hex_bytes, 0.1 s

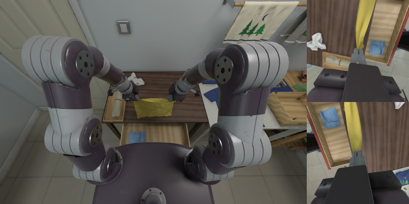R 102 581 392, -25 95 16, 1 -17 99, 2. L -98 583 396, 26 95 17, 0 18 -98, 2. Base. Head 0 57. Camera 1631, 0 84 54, 100 0 0

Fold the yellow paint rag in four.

7EB7FA81F800800800FFF7F881481F800800800F82800800800800800
